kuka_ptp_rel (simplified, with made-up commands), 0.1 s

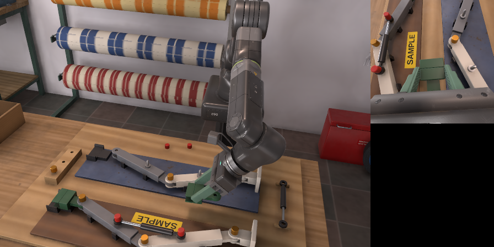R joints -3 62 43 140 -79 102, 740 -54 93, 1 -64 -77, -100 -1 -1, 49. Torso joints 505. Base. Camera 1377 16 717, -82 -14 -55, -19 98 3

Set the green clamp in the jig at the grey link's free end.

PTP_REL {A1 1.78, A2 -1.66, A3 2.34, A4 -0.25, A5 1.51, A6 -0.71}
GRIP(39.5)
